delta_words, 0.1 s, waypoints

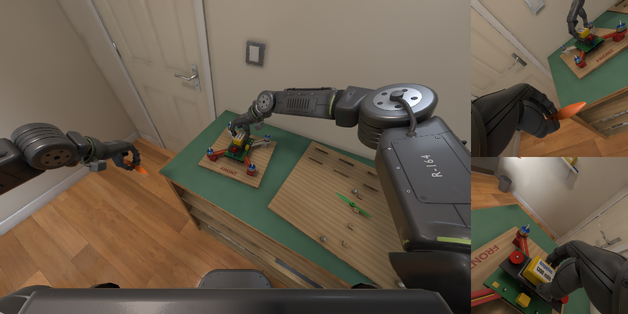R 20 446 488, 0 100 0, -90 -1 44, 29, tips 13 18 105, 20 59 105, 5 59 105, -9 36 47, -18 35 43. L -321 393 298, 1 100 0, -28 0 -96, 9, tips 13 -27 104, 20 -48 105, 5 -50 105, -9 -36 47, -18 -35 43. Base. Head 0 50. Camera 565, 0 77 64, 100 0 0

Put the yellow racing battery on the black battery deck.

R down 2 close 14t502519496i499490497m500492497r500500500l500500500 L right 1 tipaway 0 close 9t501491497i499505498m500504499r500500500l501501501 B500500500 E498500
